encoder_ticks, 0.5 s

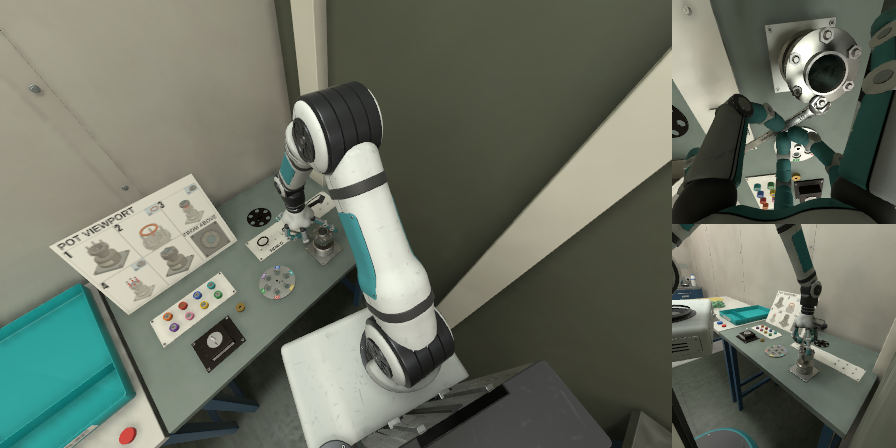R joints -7 35 111 -3 37 -132, 538 54 115, -5 -3 -100, -78 63 2, 8, tips 0 -13 131, 111 -36 130, 7 10 132, -7 9 132, -111 -37 129. Torso joints 807. Camera 10 158 885, 55 -24 -80, -40 -92 0
1967,2447,3311,2019,2468,547,8,0,-13,131,111,-36,130,7,10,132,-7,9,132,-111,-37,129,807

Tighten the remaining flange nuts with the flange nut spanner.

1981,2456,3294,2025,2476,678,4,0,-11,130,112,-36,129,7,8,132,-6,7,130,-111,-37,130,807
